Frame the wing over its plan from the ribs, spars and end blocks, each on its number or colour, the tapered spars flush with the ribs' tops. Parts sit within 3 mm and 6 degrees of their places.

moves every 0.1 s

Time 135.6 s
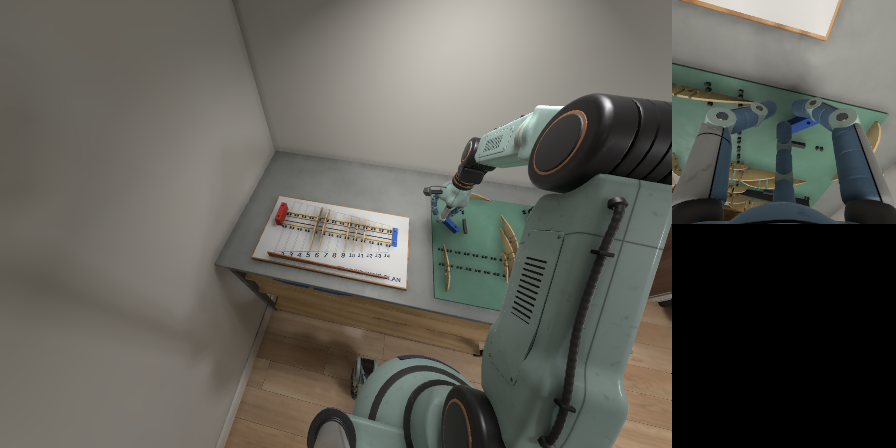C557 R592658362496600496554506584019t500482646i516509647m485509646e570540301

R565501497500532499500
R564500497500531499500
R564500497500531499500
R564500496500532499500
R564501496500531499500
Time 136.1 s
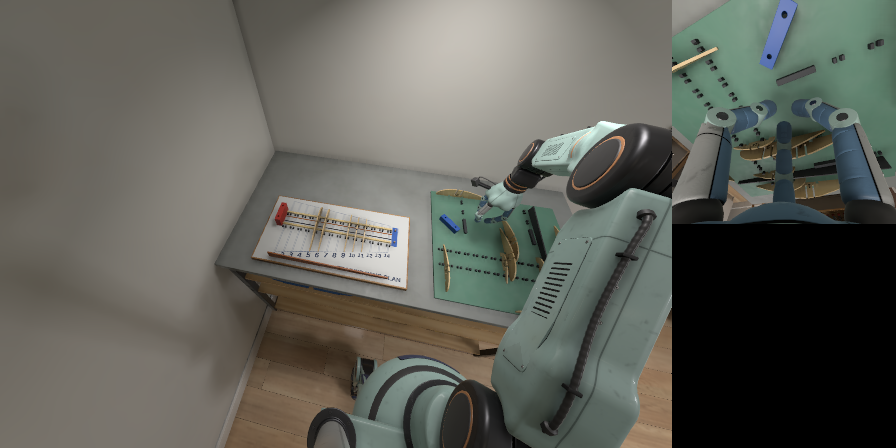C557 R627658360495600498593506537019t500482646i516509647m485509646e588548299

R565500496500531499500
R563501497500531499500
R558507497500529499500
R549514497500524499500
R532519498500516499500
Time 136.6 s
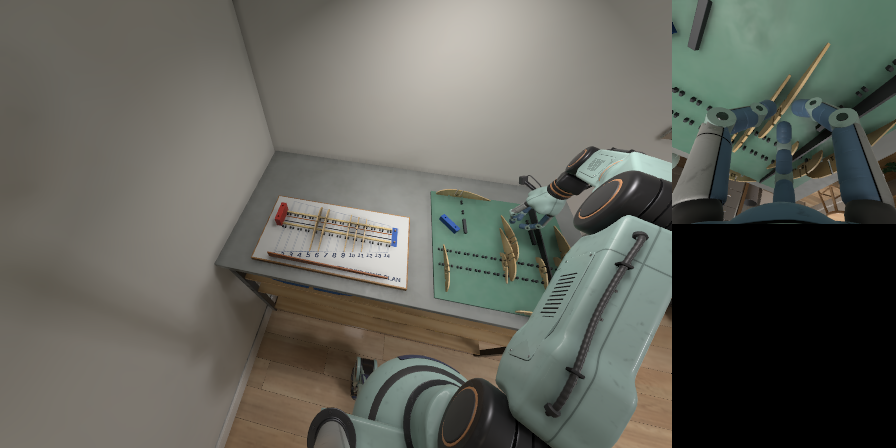C557 R658662357495600500599505486019t500482646i516509647m485509646e605566298

R514520500501507499500
R503513501
R500505500500500500500
R500501500500500500500
hold
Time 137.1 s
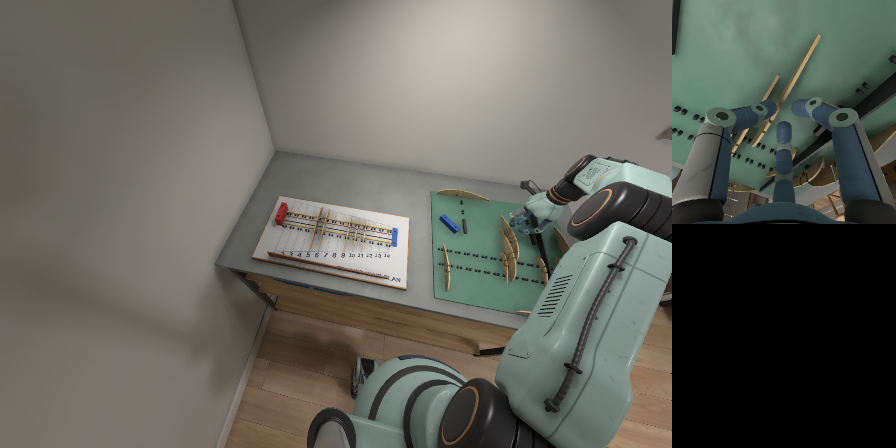C557 R660666358495600501598505483019t500482646i516509647m485509646e608571298

hold
R499506500
R500513500
R500515500
R500514500
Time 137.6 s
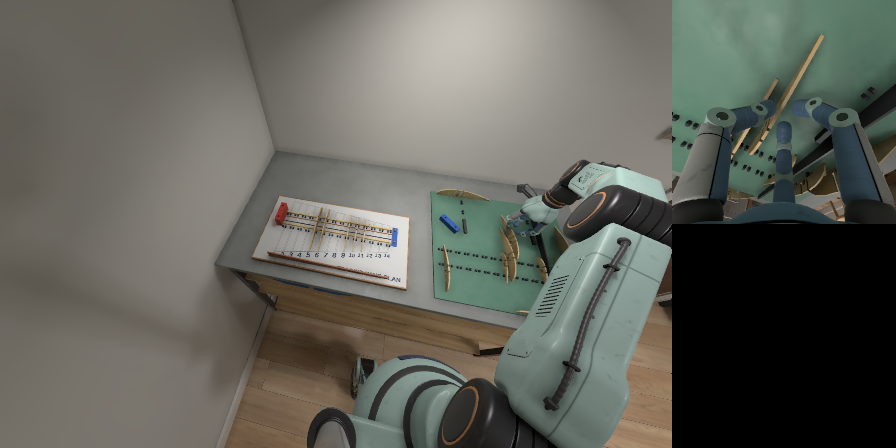C557 R660671357495600501598505483019t500482646i516509647m485509646e608574298

R500513500
R500511500
R500506500
hold
hold
R500500500t500504500i496498500m504498500
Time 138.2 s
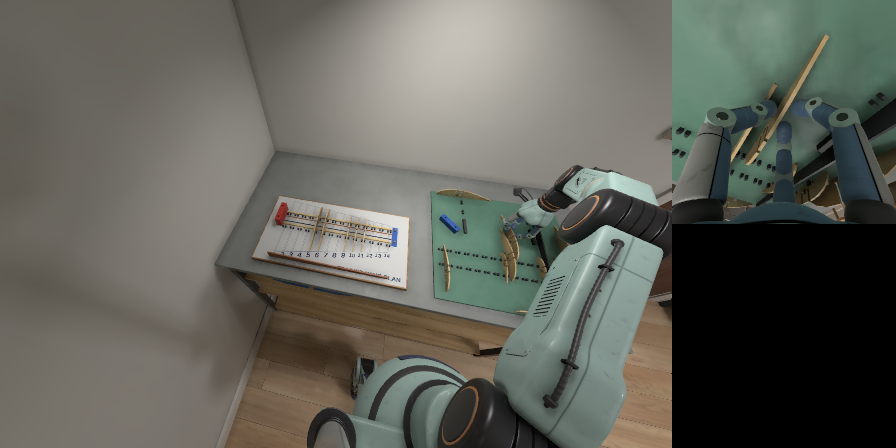C557 R660675358495600501598505483019t500482646i516509647m485509646e609577299

hold
Rt500504500i496497500m504498500
Rt500504500i495497500m504497500
Rt500504500i495497500m504497500
Rt500504500i495497500m504497500
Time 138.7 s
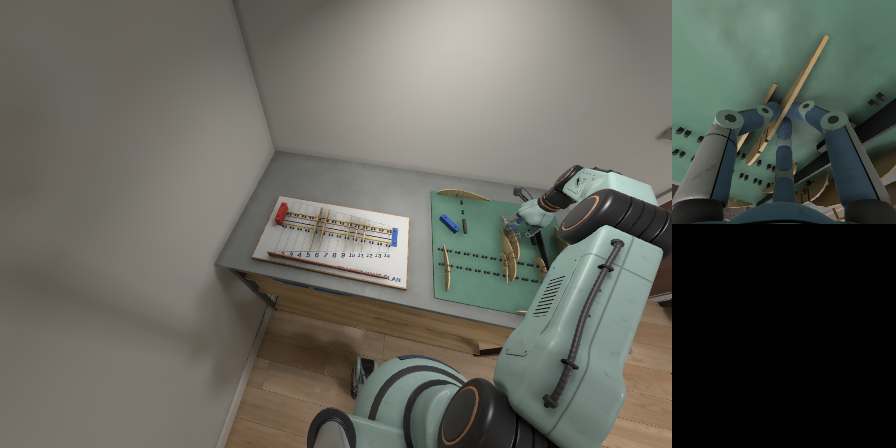C557 R660675358495600501598505483006t500488647i509506647m491506647e609577299

Rt500499500i499500500m505497500
Rm505497499
Rt500504498i495496497m504497497
Rt500511496i487492493m510493493
Rt500516492i481489487m516490488
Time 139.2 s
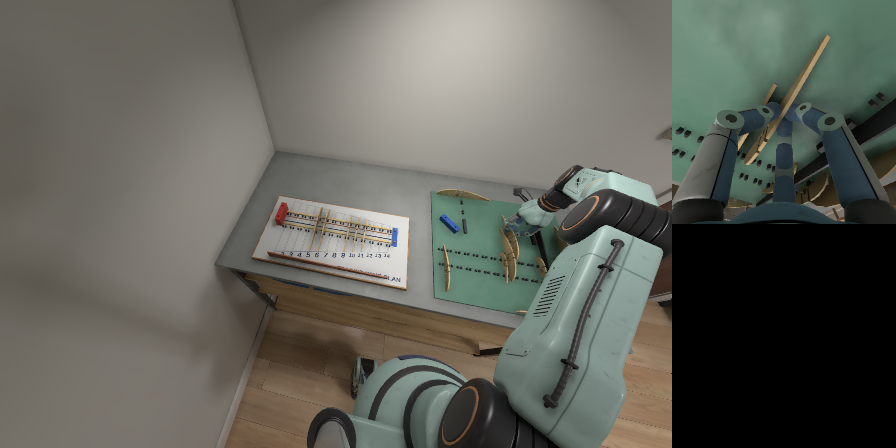C557 R660675358495600501598505483001t500489647i506504646m494504646e609577299

Rt500516492i481489487m517489487
hold
Rt500515492
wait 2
R500489500
R500477500
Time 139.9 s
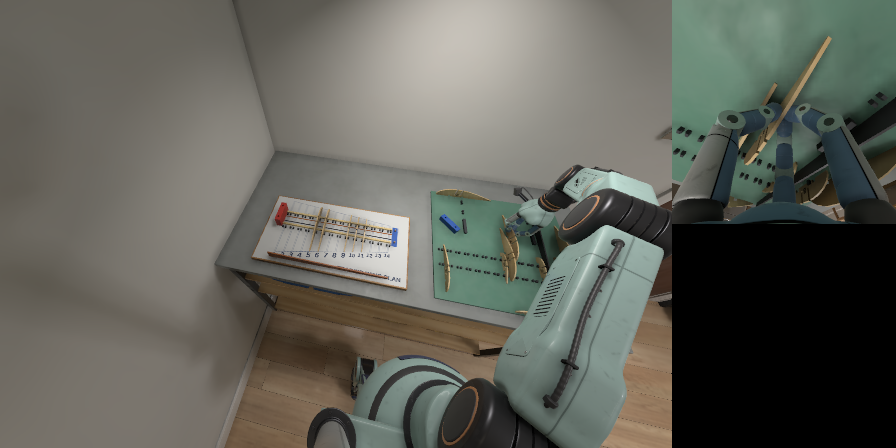C557 R660675357495600501598505483000t500489646i505504646m494504646e609575299

R498468500500499500500
R492467500500496500500
R472473501500487500500
R451483501500477500500
R439492500500472500500
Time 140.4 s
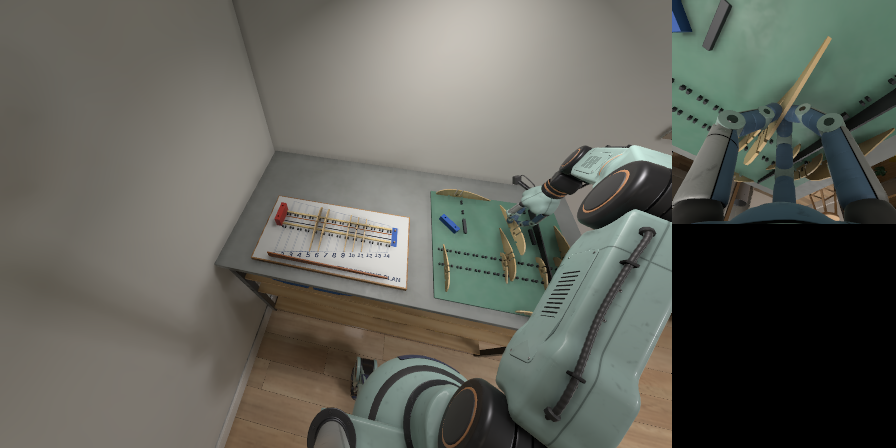C557 R648659358495600501600505502000t500489646i505504646m494504646e601559298

R434497500500469500500
R433500501499468500500
R433500501499468501500
R433500501499469501500
R433500500500469501500
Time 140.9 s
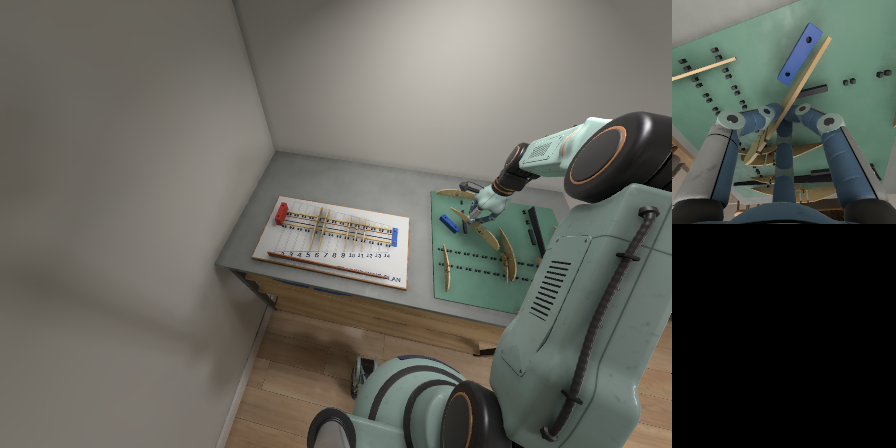C557 R611659359496600497581504558000t500489646i505504646m494504646e582543299

R433500500500469501500
R434500501500469500500
R434500501500469500500
R434499500499469501500
R433500500499469501500
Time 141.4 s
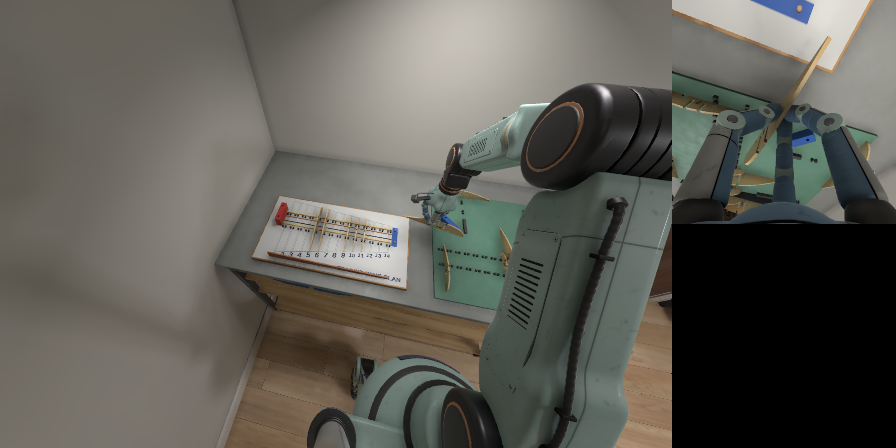C557 R575659359499600495535505594000t500489646i505504646m494504646e563537300

R433500501500469501500
R434500501500469501500
R433500500500469501500
R432500500500469500500
R432500500500468500500
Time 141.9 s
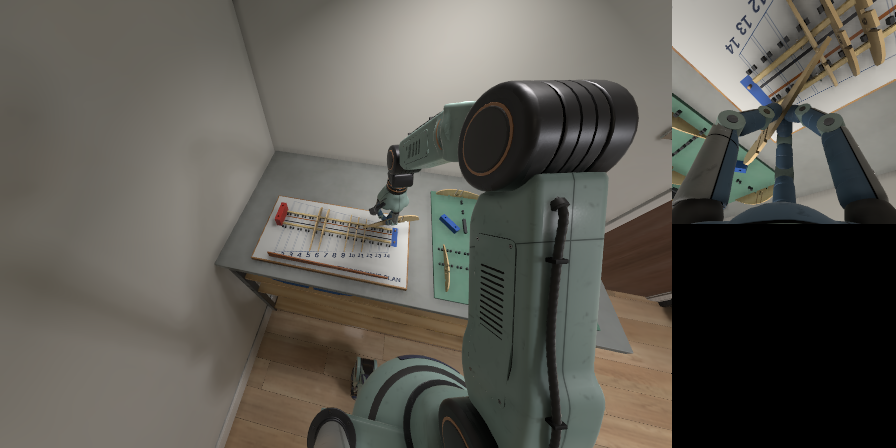C557 R538659360502600495476505597000t500489646i505504646m494504646e543536301

R433500501500468501500
R433500501500469501500
R433500501500469501500
R433500500500469501500
R433500500500469501500
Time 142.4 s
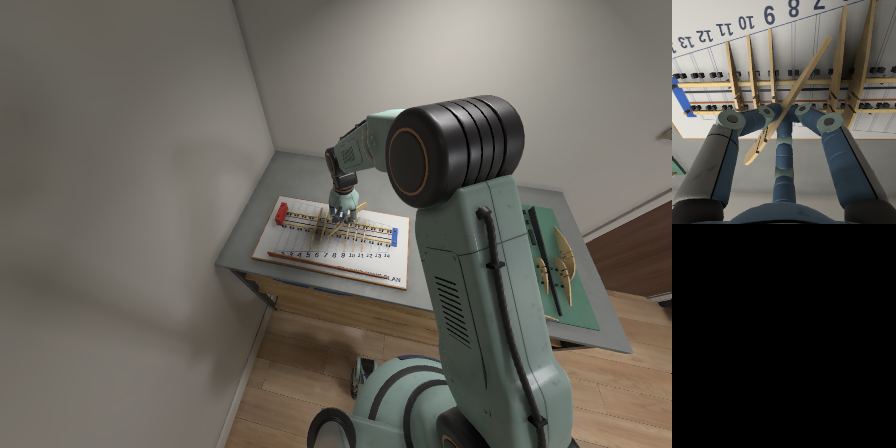C557 R501659361504600497425505566000t500489646i505504646m494504646e524541301

R434501500500469500500
R438503500500471500500
R445507500500474501500
R466513500500484501500
R486517501500493501500
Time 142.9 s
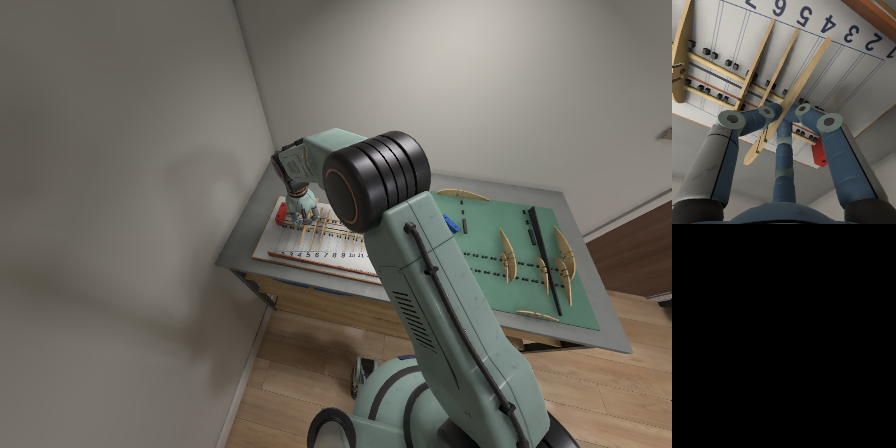C557 R471662361506600499403506524000t500489646i505504646m494504646e508552301

R497512501
R500506500
R500501500
R500500500501500500500
hold
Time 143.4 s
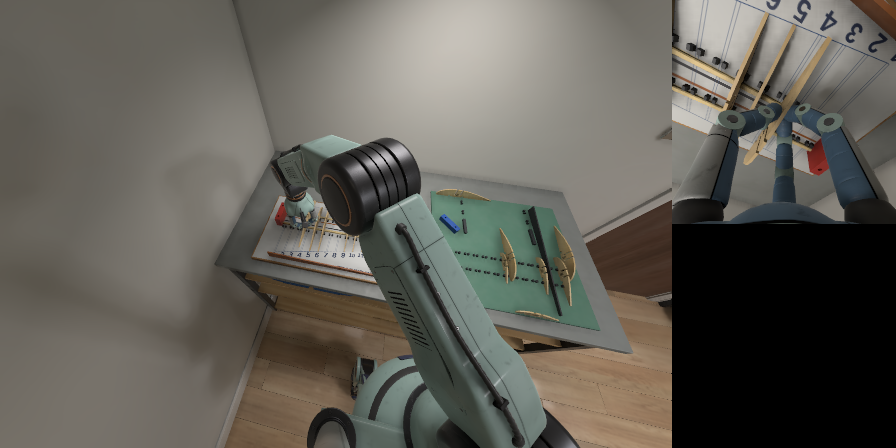C557 R470665362505600499403505522000t500489646i505504646m494504646e507554302

hold
R500507500500499500500
R500514500500498500500
R500514500500498500500
R500510500
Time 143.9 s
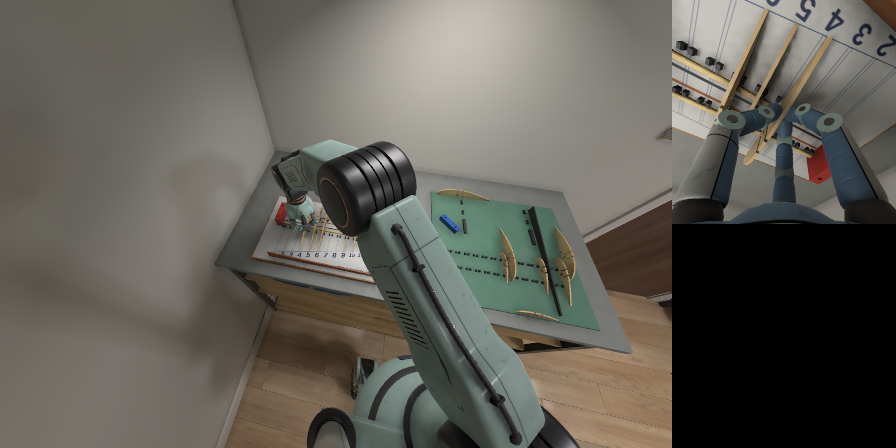C557 R470669362505600500402505519000t500489646i505504646m494504646e506556303

R500508500
R500506500
R500505500
R500504500
R500503500
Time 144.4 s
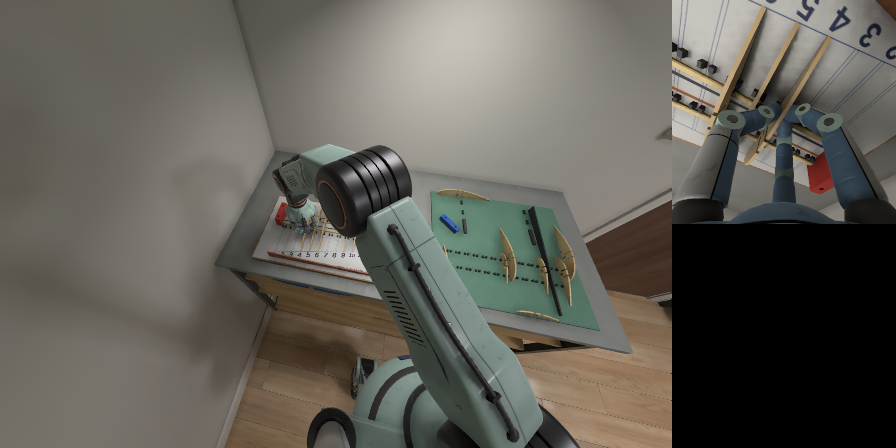C557 R470673362505600500402505519000t500489646i505504646m494504646e505558304

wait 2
Rt500508496i491494494m509494494
Rt500500499i499500500m501500500
Rt500498500i502501500m498501500
Rt500496500i504502500m497502500
Rt500494500i507503500m493503500
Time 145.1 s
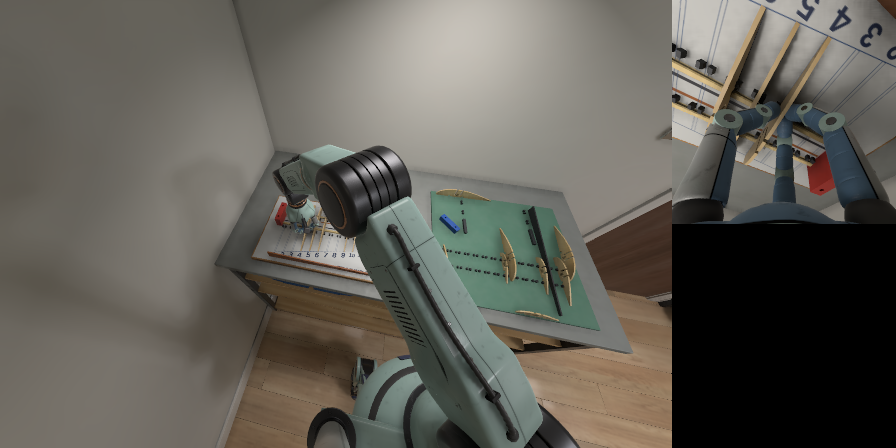C557 R470673362505600500402505519005t500486647i507506646m492505646e505558304

Rt500494500
Rt500498500i505502500
Ri503501500m497501500
hold
Rt500501500
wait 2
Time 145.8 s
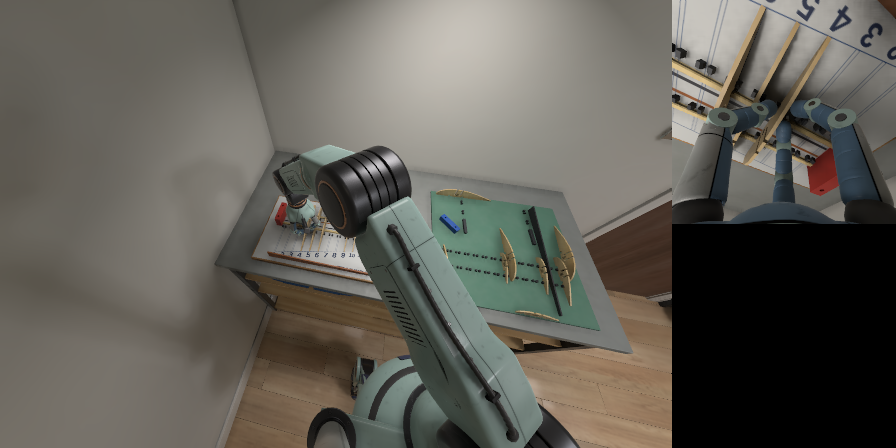C557 R470673362505600500402505519018t500483646i514509646m485508646e505558304

R500489500
R500478500
R501470500
R506470499499503500500t500499500i501500500m499501500
R525479497499513500500
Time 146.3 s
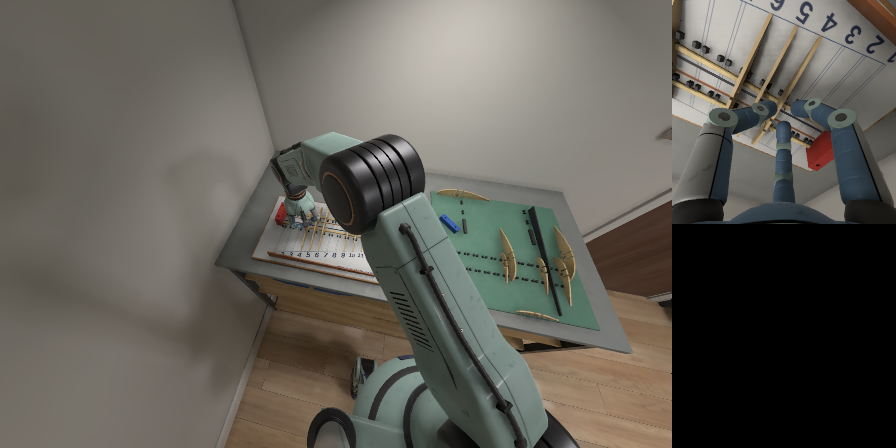C557 R471662362505600499402505521018t500483646i515509646m485508646e508551301

R545489495500523500500
R558496493500529500500
R563499492500531500500
R565500492499532499500
R564500492499533499500
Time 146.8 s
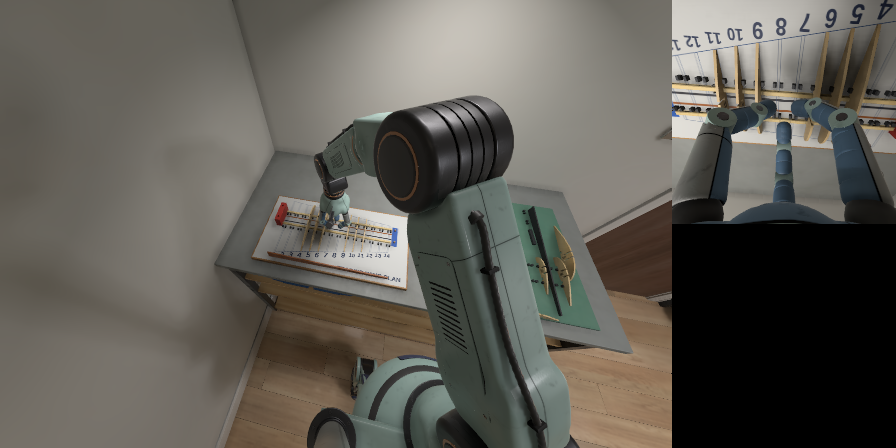C557 R501659357503600497426504567019t500482646i515509646m484509646e524539299

R563500492500533499500
R564499492500532500500
R564500492500532500500
R564500492499532499500
R564500492499532499500
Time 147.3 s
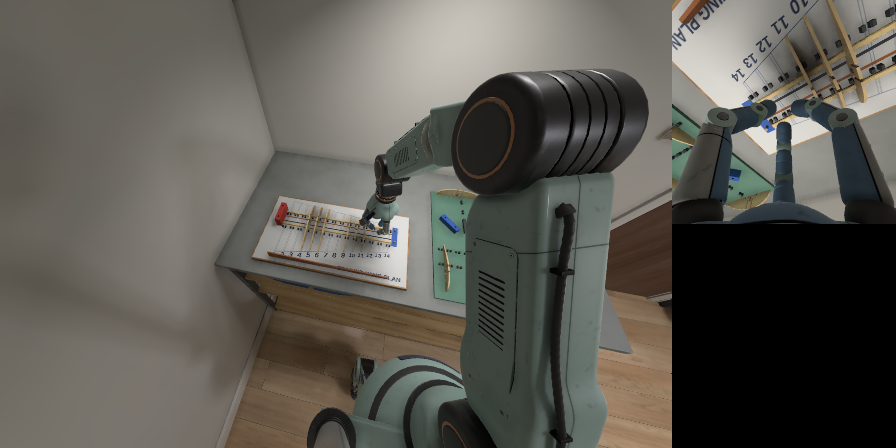C557 R536659352501600495479505598019t500482646i515509646m484509646e543532297

R563500493500532499500
R563500493500532499500
R564500492500532500500
R564500492500532500500
R564500492499532499500
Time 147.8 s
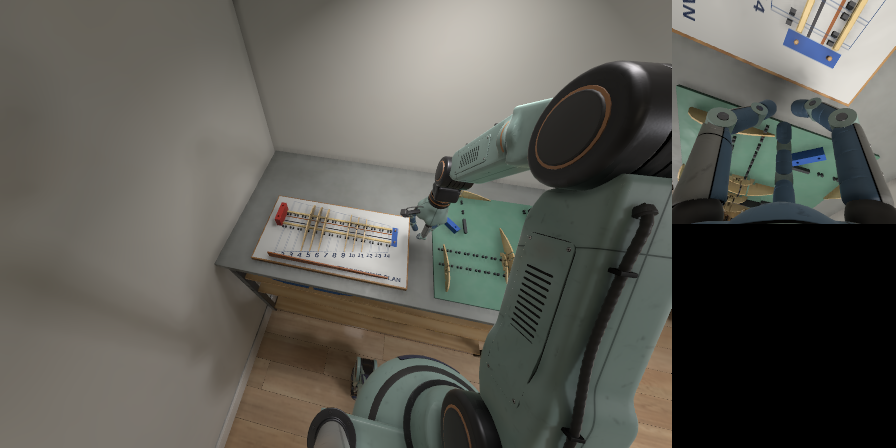C557 R571659347497600496540505592019t500482646i515509646m484509646e562530294

R563500492499532499500
R564500492500532499500
R564500492500532499500
R564500492500532499500
R564500492500532499500
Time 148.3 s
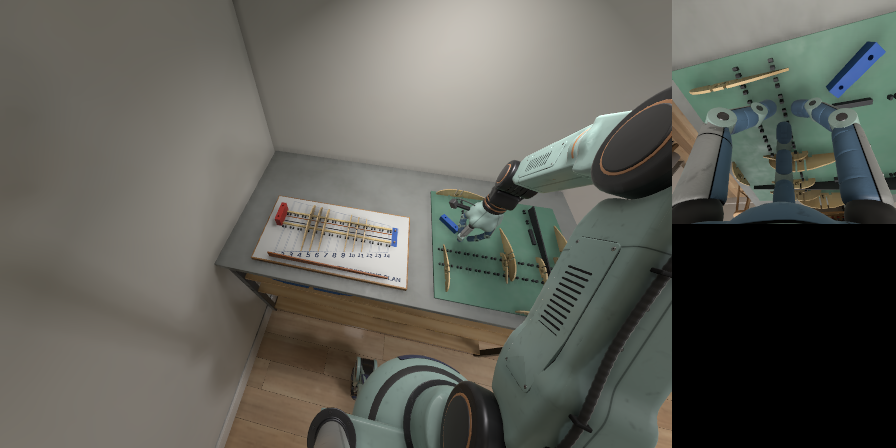C557 R606659343495600497585505552019t500482646i515509646m484509646e580534292

R563500492500532499500
R563500492500532499500
R564501492500532500500
R559506492500530500500
R551511493500526499500
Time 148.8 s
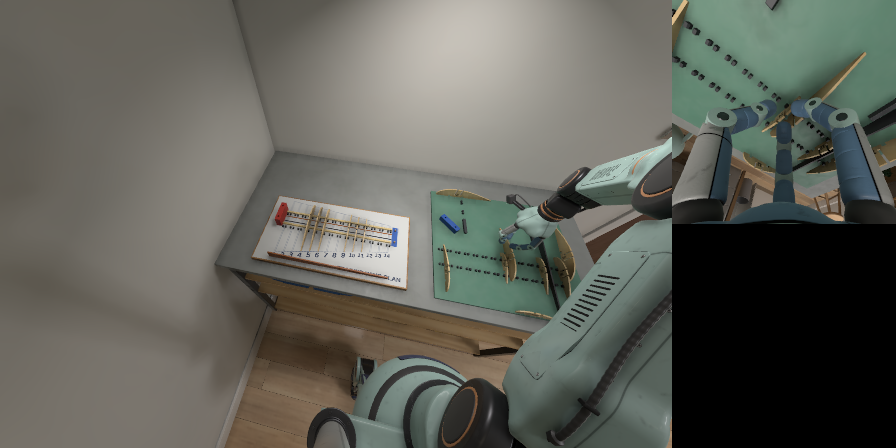C557 R640660338494600500600506494019t500482646i515509646m484509646e597542288

R533516496500517499500
R515518499500508499500
R504512500
R501504500
hold
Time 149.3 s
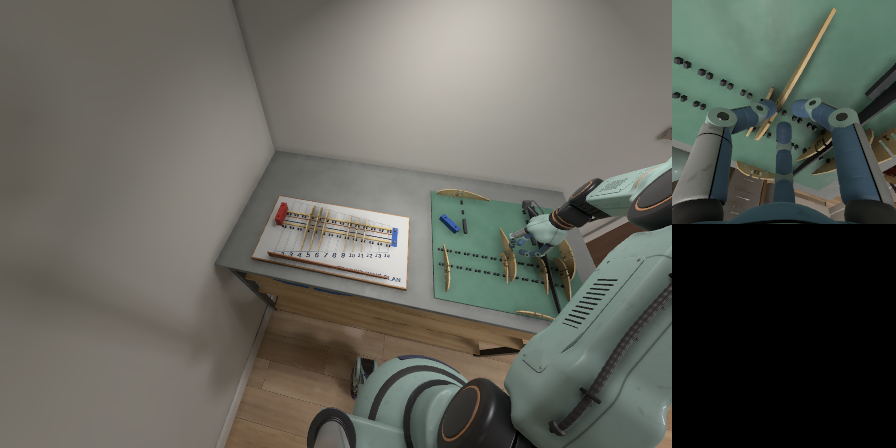C557 R650666336495600501597505478019t500482646i515509646m484509646e604549289

hold
R499509500
R499517500
R499519500
R500516500
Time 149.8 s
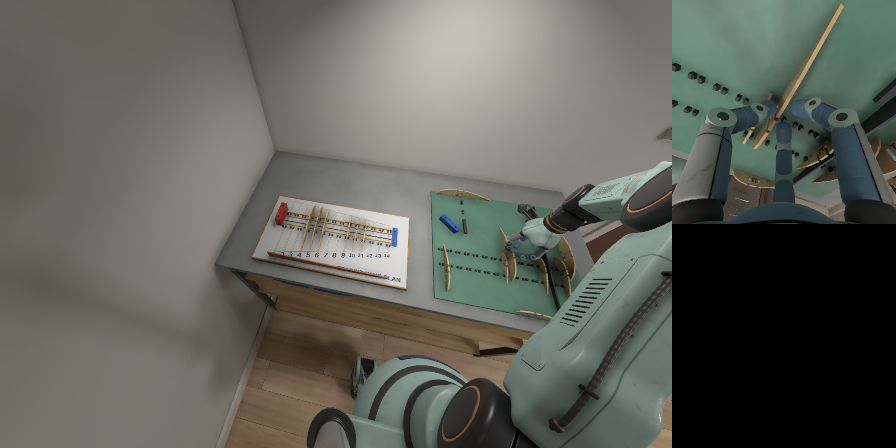C557 R650672336495600501597505478019t500482646i515509646m484509646e605552290

R500510500
hold
hold
Rt500505500i496498500m504498500
hold
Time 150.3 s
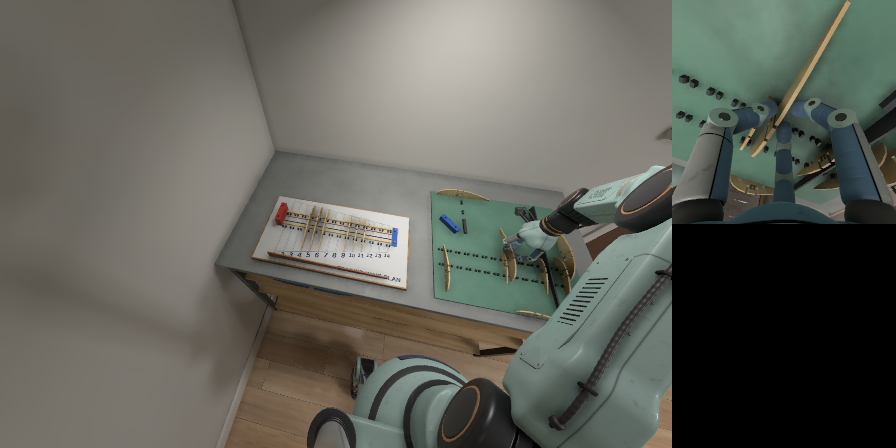C557 R650674336495600501597505478016t500485647i514508647m486508647e605554291

Rt500505500i496498500m504498500
Rt500505500i496498500m504497500
Rt500505500i496498500m504497500
Rt500500499i496497500m504497500
Rt500501499i499499499m501499499
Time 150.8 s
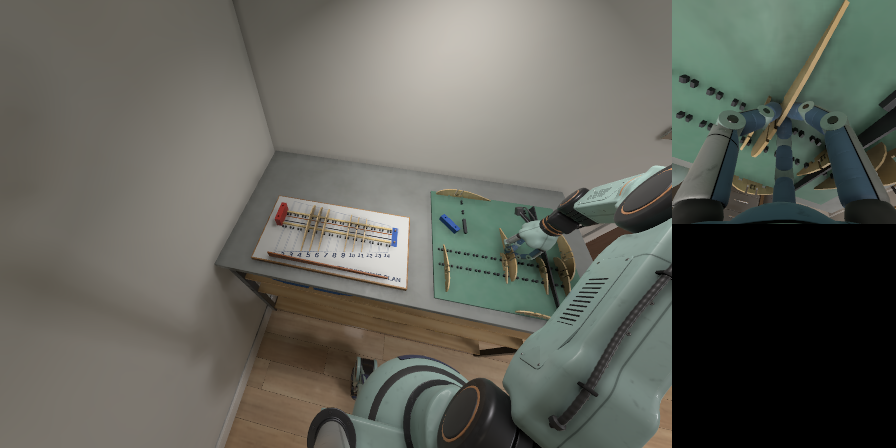C557 R650674336495600501597505478006t500488647i509506647m491506647e605554291

Rt500507496i493495495m507495495
Rt500514493i488492491m513492491
Rt500517491i484489488m517489488
Ri485490489
Rt500515492
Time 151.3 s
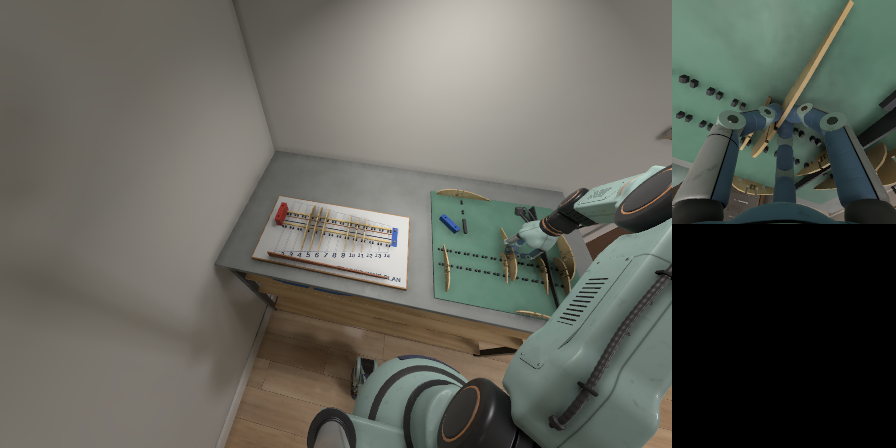C557 R650674336495600501597505478001t500490646i506505645m494505645e605554291

hold
hold
R500489500
R499477500500499500500
R492468501500496500500
R482465502500491500500
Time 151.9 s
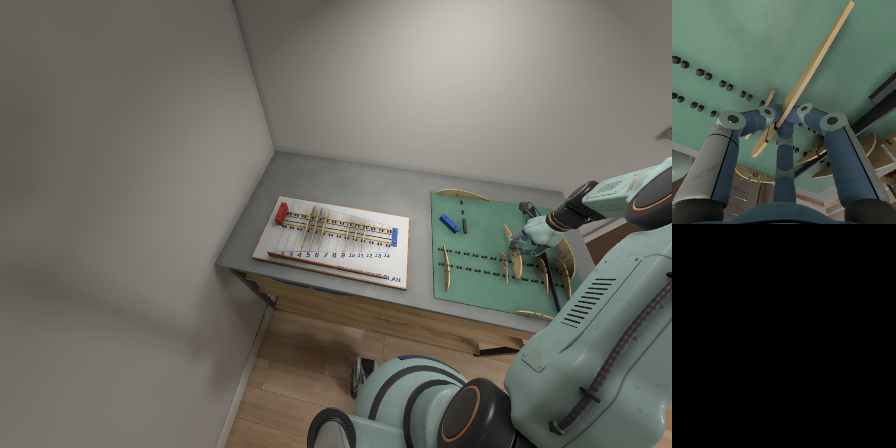C557 R648666336495600501598505481001t500490646i506505645m494505645e602548289

R463472506500482500500
R446485509500474500500
R437494511500470500500
R435498511500469500500
R436500510499469501500
